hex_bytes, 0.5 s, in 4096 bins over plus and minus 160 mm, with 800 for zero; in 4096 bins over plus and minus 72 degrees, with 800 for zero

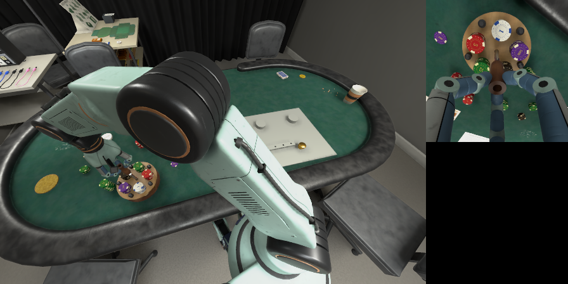R -351 498 228, -2 100 1, -96 -1 -28, 16, tips 0 -16 145, 14 8 145, -13 8 145. Base. Camera 1477, 0 83 56, 100 0 0

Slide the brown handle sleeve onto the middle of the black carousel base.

7FF7F493F800800800FE0800800800800800800800800800800800800
